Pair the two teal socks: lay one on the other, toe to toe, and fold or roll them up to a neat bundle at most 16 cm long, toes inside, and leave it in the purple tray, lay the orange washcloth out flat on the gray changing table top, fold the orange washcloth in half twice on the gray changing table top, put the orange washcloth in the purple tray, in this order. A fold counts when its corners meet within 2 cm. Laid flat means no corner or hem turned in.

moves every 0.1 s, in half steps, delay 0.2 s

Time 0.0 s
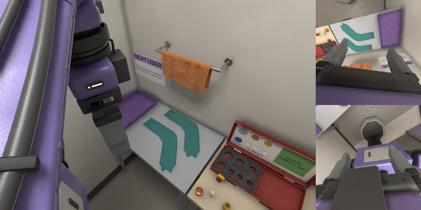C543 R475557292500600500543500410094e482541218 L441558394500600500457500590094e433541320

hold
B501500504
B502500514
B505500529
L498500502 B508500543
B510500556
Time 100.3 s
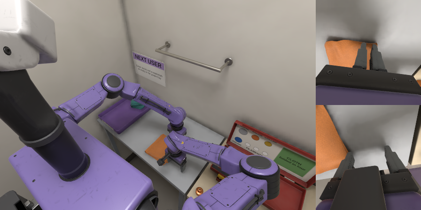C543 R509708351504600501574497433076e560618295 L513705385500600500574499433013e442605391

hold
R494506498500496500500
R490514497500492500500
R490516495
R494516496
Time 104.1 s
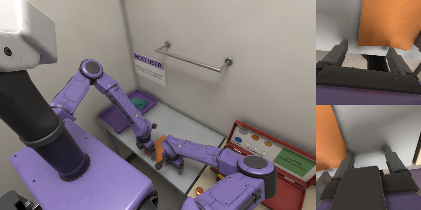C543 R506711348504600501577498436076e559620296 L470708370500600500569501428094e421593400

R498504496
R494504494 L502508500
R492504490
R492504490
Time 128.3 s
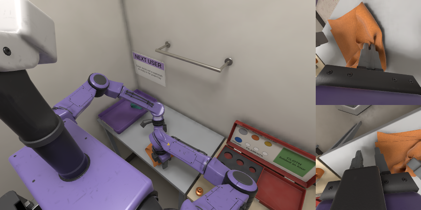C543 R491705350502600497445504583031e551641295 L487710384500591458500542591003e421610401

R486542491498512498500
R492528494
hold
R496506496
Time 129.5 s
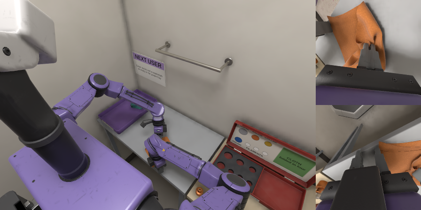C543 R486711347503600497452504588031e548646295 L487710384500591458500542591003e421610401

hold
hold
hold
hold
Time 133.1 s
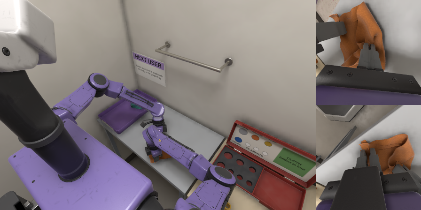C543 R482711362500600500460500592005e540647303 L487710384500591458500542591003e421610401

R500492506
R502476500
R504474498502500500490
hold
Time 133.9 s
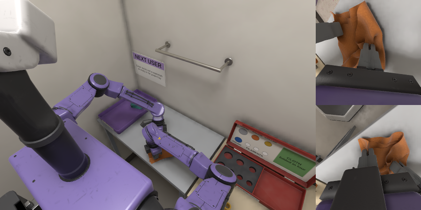C543 R482708363500600501460500591004e540646303 L488710384500591458500542591003e421610401

hold
R504490498 L493482516504494500500e480484507
R508480500e506494500 L482462533508486502500e462466510
R514466507500498500500e512484501 L464444550512478501500e441446513
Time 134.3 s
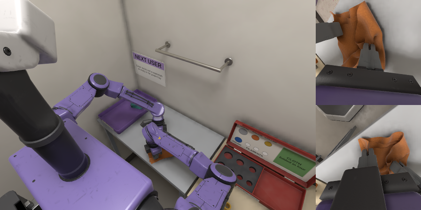C543 R482708363500600500460500591004e540646303 L487710384500591458499542591003e421609401

R519460517500494500500 L447438555514474501500e427436512
R526454533500492500500 L431442558514470501500e410440511
R531456549500488500500 L419452556510468501500e402444505
R538464568500486500500 L409470553506468502500e398466503
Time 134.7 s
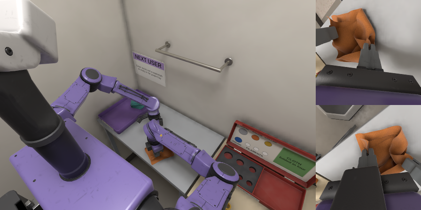C543 R484702365500600500457500591004e542643304 L481701392505593465487536593003e410601403

R540478584500484500500 L402492547500468500500e400484499
R539492594500482500500 L402516539494470500500e402508497
R537506602502482500500 L406536533490472499500e412522494
R535522596502482500500 L417546526488478497500
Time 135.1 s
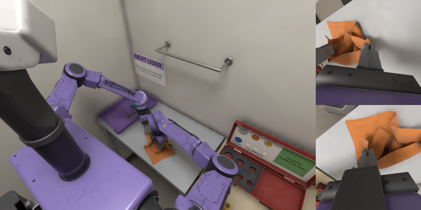C543 R490698376500600499450501587004e540638309 L466698400511594468471534590003e394596404

R533534590502482500500 L431550522490482497500
R528546577502484500500 L445550517490486497500
R523548563502484498500 L459546514492490496500
R514538541 L474534509
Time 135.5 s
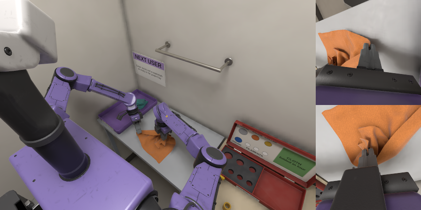C543 R495702391499600499442501582004e531636316 L454705404516592464462540584003e384601403

R507524524 L486520505498496498500
R503510510502498500500 L496508502500498500500
R502504502
L500500500
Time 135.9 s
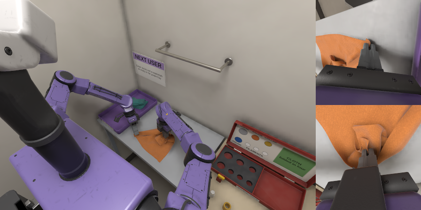C543 R497707396500600500439500579004e526636319 L451710405519591462460542581003e382604403

hold
R500500500500500500512 L498500500502500502510
R500498500 L498500502510500505500
R500494500500500500528 L496498506518500509513
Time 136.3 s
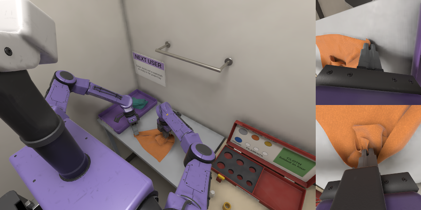C543 R497707396500600500439500579004e526637319 L451710405518591462460542582013e382604403

R500492500 L496496508527500513500
R500488500500498500504 L495498510531500514500
R500476498500496500500 L495502512535500518500e538458502
R500462496500492500500 L491508516539500520500
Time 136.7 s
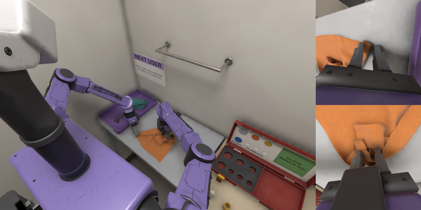C543 R497705396500600500438500579036e526636319 L450710406512596475458527586026e385600403

R500452492500484500500 L487508525535500518500
R499448486500478500503 L486506533531500514500
R497448482500470500500 L482502539522500509500
R495450476500464500500 L480498541516502507500
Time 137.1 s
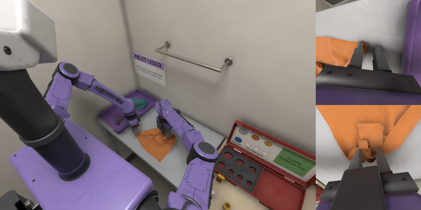C543 R497699395500600500433500574039e529633319 L449711409504600492456509589026e392593403

R492454464500452500500 L482482537510510505500
R487462451498440500503 L485464529508522504505
R483472437498426500500 L493446514504540502500e465478490
R478484429498418500500 L498438502502554500507e459480488
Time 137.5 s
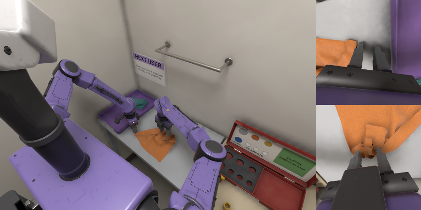C543 R496691390500600500415500553042e535629317 L446708416500600499462501592031e392591402

R474496427498414500500 L504442492500568500500e461488490
R470504431498414500500 L505452488500578500504e468492492
R471512437498416500500 L507464486500586502500e476498495
R473516443500416500500 L509472488500590500500
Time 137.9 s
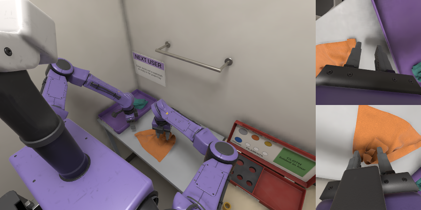C543 R492690379501600500401501510042e542627313 L446699415500600500497500600039e386588401

R477520445500418500500 L509482488502590500500
R481524449500420500500 L509492490502590500503
R488526453500422500500 L512502491502590500500e492514502
R490530456500422498500 L512510493502590500500e494520504
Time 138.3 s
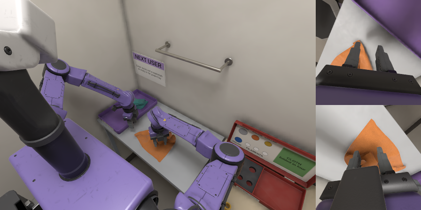C543 R488693370501600501406501466042e545625311 L447696413500600501544499590042e383588400

R494530458500424498500 L514514495502590498500
R496530460500428498500e509504490 L512518495502586498500
R496522470500448498500e509504490 L508514498502564498500
R497514482500470500500e506504494
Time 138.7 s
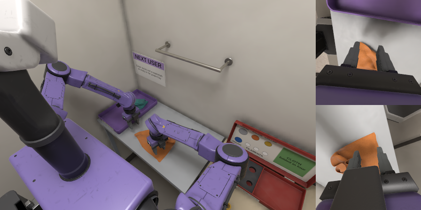C543 R487698364501600501427502432042e547624309 L449698412501600501581498559042e383592401

hold
hold
hold
hold
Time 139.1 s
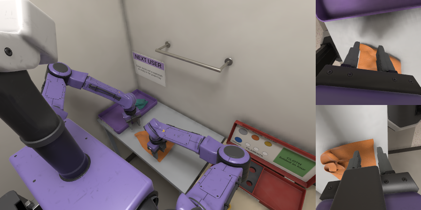C543 R487699362501600502433502426042e548625308 L450699412502600502586497550042e383593401

R502516500500502500500 L519506479498500502495
R504534498500504500500 L538512458498500502491
R506550498500506500500 L553518441496500502500
R506556498500506500500 L557520437496500502500
R504556498 L549522441e565510509
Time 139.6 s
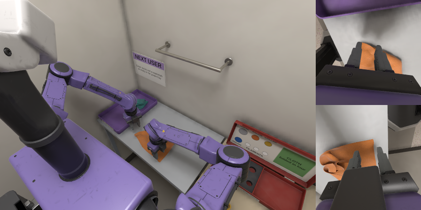C543 R487703362501600501432502427042e548627308 L454700407501600501586499550033e389592402

R502552500500502500497 L540524450
R500538500 L524524463
R500524500500500500491 L515522475500500500500
R498512498 L507518486
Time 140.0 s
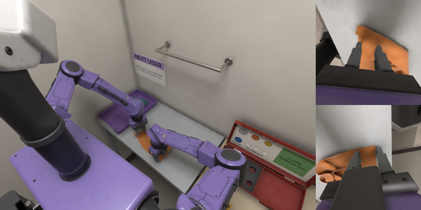C543 R488710362501600501431502428039e546631308 L460704400500600500586500550033e398593403

R498508496500500500490 L506518494
L504518496
R498508496500500498490 L502518500
R498508496 L502516498
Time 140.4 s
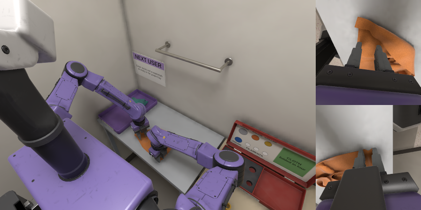C543 R487712362501600501431502428019e546631308 L462707397500600500587500550033e401595404

R498508496500500500495 L502516498
R496508494500500500495 L502516498
L502516500
R498502494 L498514506
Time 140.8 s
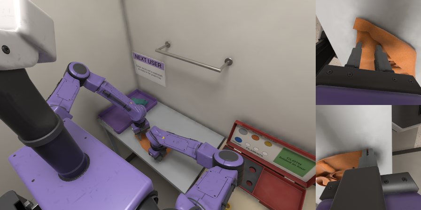C543 R487712362502600502431502428003e546631308 L462709397500600500586500550033e402596404

R498498496 L493510514
R498496496 L485506525
L480502535500500500497
L476502541e466510502
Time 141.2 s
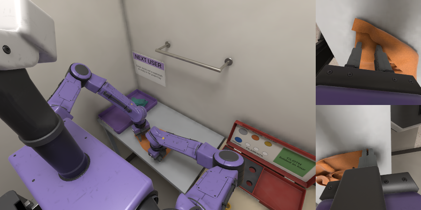C543 R487712361502600502431502428002e546631308 L461711398500600500586500550033e402597404

R500498500 L474500545e464506500
L472500545e464508500
L472500547
L474500545
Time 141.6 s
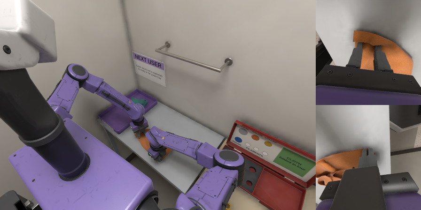C543 R487711361502600501431502428002e546631308 L457712405500600500587500550030e397598404

L474502543500500500503
L482500531
L489500519
L496500508500500500497
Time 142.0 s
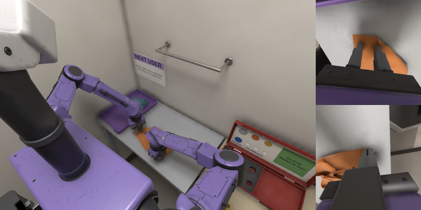C543 R487711361502600501431502428002e546631308 L454712411500600499587500550033e393599404

hold
hold
hold
hold
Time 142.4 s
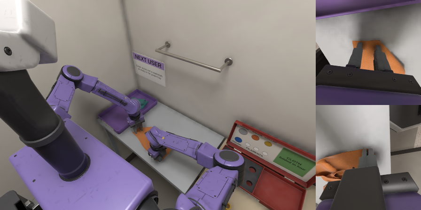C543 R487711361502600501431502428002e546631308 L453711413500600499587500550030e393599404

hold
L494496496500492500506
L486492493502486498512
L475494489502474498500
L471500485504468498497
L475510487502474498500
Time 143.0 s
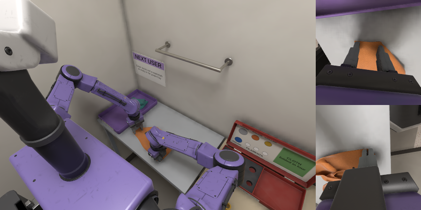C543 R487711361502600501431502428002e546631308 L451711412501600500583499555042e391598403

L486516493502484498491
L494514496
L496510498500498500490
L494510496
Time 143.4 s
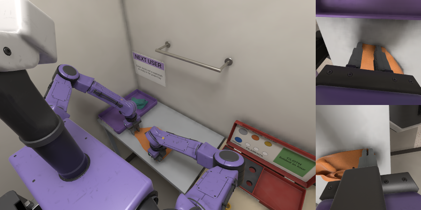C543 R487711361502600501431502428002e546631308 L449712411502600502577497564029e389597403

L494510498500500500490
L494510496
L496510498500500500495e494508500
L494510496500500500495
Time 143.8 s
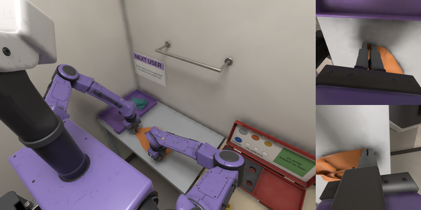C543 R487711361502600502431502428002e546631308 L448712410502600502576498564000e388597403

R500498502 L496506498
R500488502 L496490498
R500476502500502502500 L496474498
R500476502 L498470500
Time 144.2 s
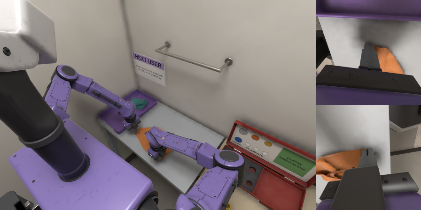C543 R487711361502600501431502428002e546631308 L447712410502600502576497565000e387598403

hold
R500494498500500500500
hold
hold
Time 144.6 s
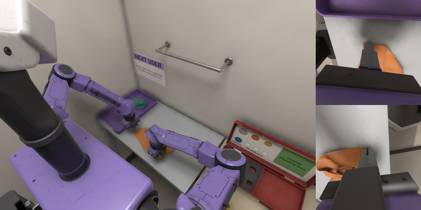C543 R487708361501600502430502428002e547629307 L447708409502600502576497565000e385596402

L504502498500500502522
L508502494498500502540
L512504491498500502540
L514506491498500502540
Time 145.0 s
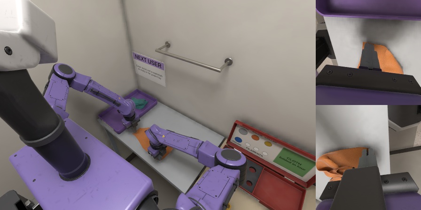C543 R487708361501600502430502428002e547629308 L448708409501600501576498565000e386595402

R500500500 L510518493500500500540
L506530496500500500520
L502528498
L500520500
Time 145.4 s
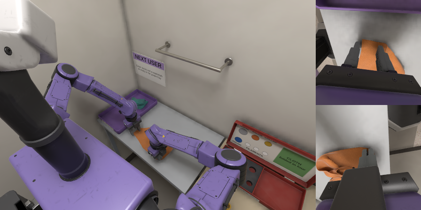C543 R487708361501600502430502428002e547629308 L449711408501600501576499565044e389596403

hold
hold
hold
L500506500498500500497
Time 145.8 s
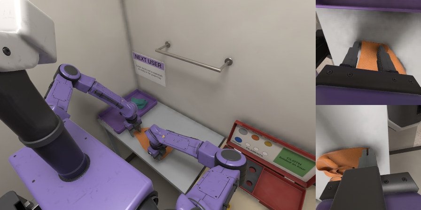C543 R487708361501600502430502428002e547629308 L449712408501600502576498565044e390597403

hold
L498506500498500502488
hold
L498506498
L498508498498500500497e496506500
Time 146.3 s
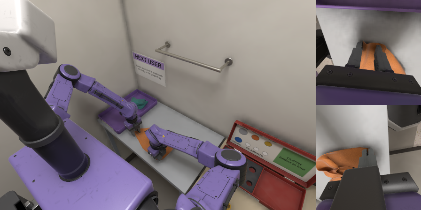C543 R487708361501600502430502428002e547629308 L450712408501600501576498564031e390597403

Le494508500
hold
L498508498498500502490
L498508498498500502490
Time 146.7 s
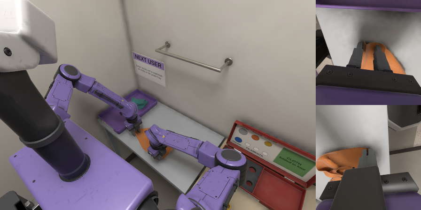C543 R487708361501600502430502428002e547629308 L450712408502600501576498564029e390598403

L498508500498500502491
hold
hold
hold
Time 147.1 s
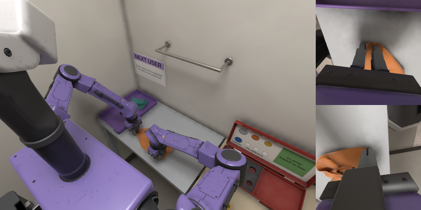C543 R487708361501600502430502428002e547629308 L450712408501600501576498564011e390598403

L498508500500500500494
L498508500500500500494
hold
hold
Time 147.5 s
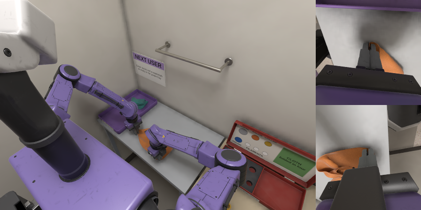C543 R487708361501600502430502428002e547629308 L450712408501600502577498564003e390598403

L498508500498500502500
hold
hold
hold
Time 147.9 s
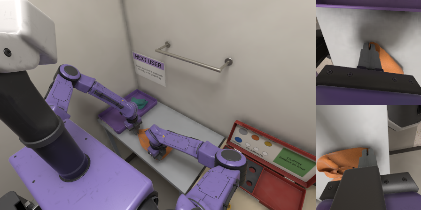C543 R487708361501600502430502428002e547629308 L450712408501600501577498564003e390598403

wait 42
L498504500
L498488500
L498472500
L498470500
hold
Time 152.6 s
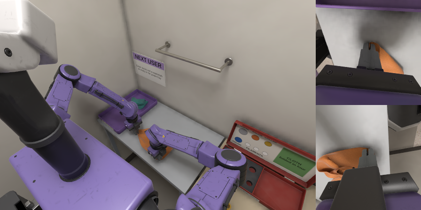C543 R487708361501600502430502428002e547629308 L450710409501600501577499564003e390597403

hold
hold
hold
R528464501506498494500 L520462495506496494500e486482495
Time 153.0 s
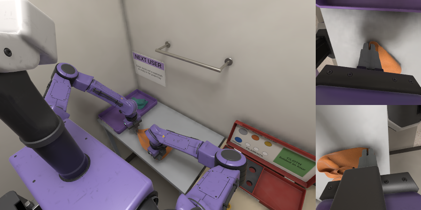C543 R487708361501600502430502428002e547629308 L450708408501600501577499564003e389595403

R554426501511498489500 L539424488511492487500e479462489
R578392502517498483500 L557392483517490481500e479450485
R586382502519498483500e554420459 L563380479519488481500e483442483
R590378501519496481500e552420453 L565378479519488481500e489442481
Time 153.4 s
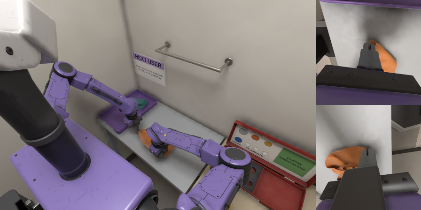C543 R494697361507599508431510428002e551623305 L455697407507600507574490567003e386591401

R590378505519496481500 L567380481519488481500e495442480
R592382507519496479500 L567384487519488479500
R595386513521498479500 L574388494521490479500
R599398525523498477500 L583398510523492477500
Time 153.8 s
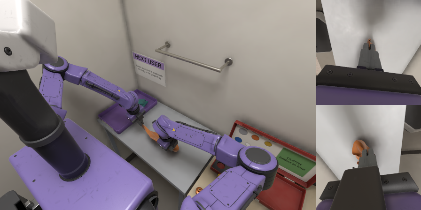C543 R509678362516597519435525428002e559611297 L466678404517597518567475570003e385582398

R604410537525500477500 L593410525525494477500
R609424549525500475500 L602424541527496475500e546474494
R611432554527500475500 L607432553527498475500e550484497
R611436558527500475500 L609438559529500475500e552492501
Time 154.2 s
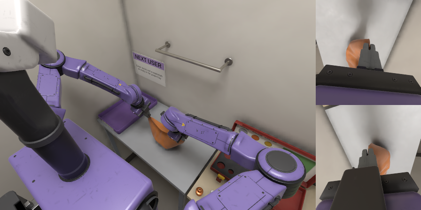C543 R525664368528591531439542433002e564601289 L480664408528591532561458567003e390575396

R609438559529500475500 L609438561529502473500
R609438559529500473500 L611438558529502473500
R611438558529500473500 L611438558529500473500
R611438560529500473500e507498480 L611438560529500473500
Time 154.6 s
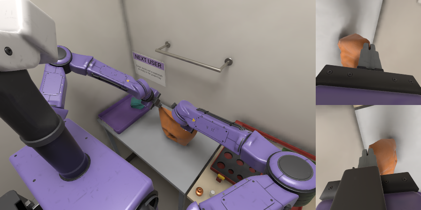C543 R540656376538582542445557439002e565598284 L495656416538582543555443561003e399573396

R611438560531500474500 L611440560531500472500
R611438560531500474500 L611440560531500472500e564516499
R605442557529500475500 L605442557529502475500e562520499
R576458540521500481500 L576456542521502481500
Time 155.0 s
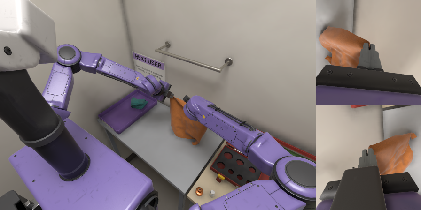C543 R557646385549568554454573449002e566597281 L512646425549568555545427551003e409573395

R543476524
R514490509 L517490511
hold
hold
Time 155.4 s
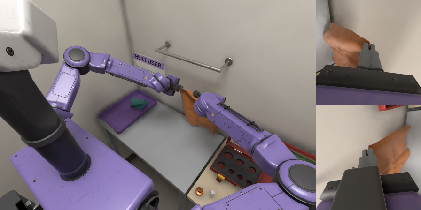C543 R567641390554559560460581456002e567598280 L522641430554559560540419544003e415575395

hold
hold
hold
L498500500
